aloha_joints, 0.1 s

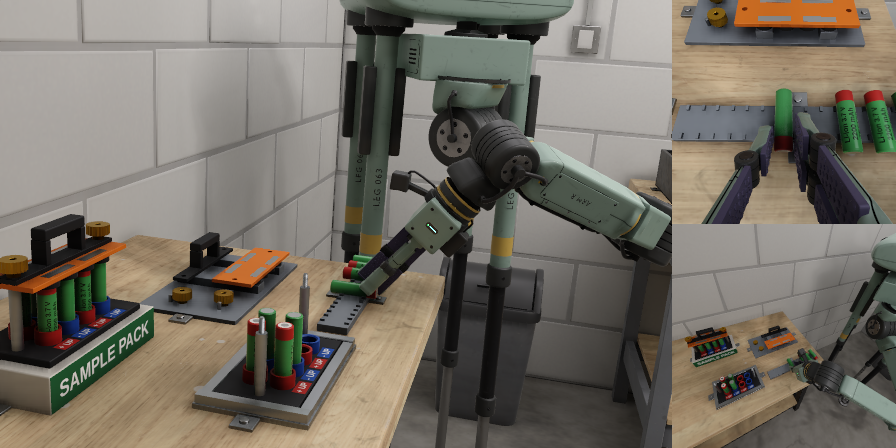R joints -46 73 74 121 73 81 38, 572 -227 838, -25 -58 -77, -92 38 1, 20. Torso joints 580. Base. Camera 1518 -432 1165, -96 15 -25, 14 99 6
[-0.795, 1.266, 1.300, 2.111, 1.269, 1.419, 0.659, 0.17, 0.580, 0.000, 0.000, 0.000]

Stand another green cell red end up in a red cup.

[-0.793, 1.260, 1.312, 2.115, 1.282, 1.410, 0.657, 0.17, 0.580, 0.000, 0.000, 0.000]
